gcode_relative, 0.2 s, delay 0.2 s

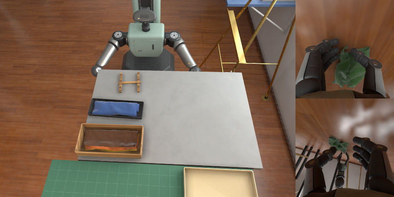R 588 -19 93, 24 62 -75, -95 0 -31, 40, tips 0 -30 145, 23 28 146, 0 28 147, -23 28 147. L 637 351 29, 12 -3 -99, 99 -1 12, 28, tips 0 24 145, 23 -22 147, 0 -22 146, -23 -22 146. Base. Camera 1513 134 1870, -54 -6 -84, -5 100 -4

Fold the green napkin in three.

T1 G91 G1 X0.0 Y0.0 Z0.0 A0.0 B0.0 C0.0 S40.9
T2 G91 G1 X0.2 Y-0.5 Z-0.9 A0.0 B0.0 C0.0 S28.5
